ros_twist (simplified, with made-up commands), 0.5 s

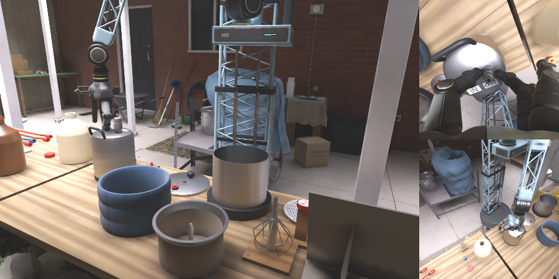R 541 -465 225, 0 0 -100, -69 -72 0, 27, tips 0 -27 176, 30 105 172, 0 23 177, -30 105 171. Camera 1492 297 507, -91 -29 -29, -31 95 1

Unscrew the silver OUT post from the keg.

twist: {linear: {x: 0.000, y: 0.003, z: -0.001}, angular: {x: -0.01, y: 0.01, z: -1.99}}
gripper: {position: 0.033}
thumb: {thumb_x: 0.000, thumb_y: -0.008, thumb_z: 0.001}
index: {index_x: 0.000, index_y: 0.010, index_z: -0.008}
middle: {middle_x: 0.000, middle_y: 0.010, middle_z: 0.000}
ring: {ring_x: 0.000, ring_y: 0.012, ring_z: -0.008}
